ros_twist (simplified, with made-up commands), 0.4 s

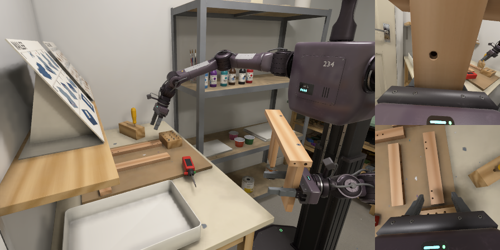R 597 -590 140, 42 0 -91, 0 -100 0, 70. L 419 121 175, 86 -51 -2, -51 -86 11, 59. Base. Camera 861 525 574, -36 -86 -36, -92 39 -1

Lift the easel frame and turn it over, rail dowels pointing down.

right_twist: {linear: {x: 0.000, y: -0.001, z: 0.001}, angular: {x: 0.01, y: 0.00, z: 0.00}}
right_gripper: {position: 0.070}
left_twist: {linear: {x: 0.023, y: 0.009, z: 0.002}, angular: {x: 0.23, y: -0.12, z: 0.00}}
left_gripper: {position: 0.049}
cmd_vel: {linear: {x: 0.000, y: 0.000}, angular: {z: 0.000}}
